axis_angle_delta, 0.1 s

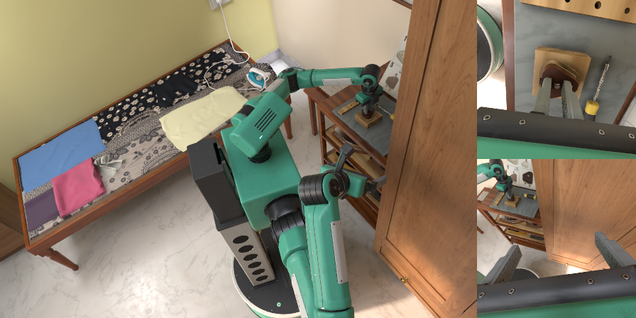R 284 -246 549, 68 39 -62, 61 -78 17, 110. L 600 322 90, 1 1 -100, 97 25 1, 16. Base. Camera 25 -734 1391, -4 62 -78, 95 -23 -23

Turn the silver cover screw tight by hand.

right position: 0.0 0.0 0.0
left position: 0.1 -0.1 0.0; rotation: -0.02 0.00 1.00 23.5
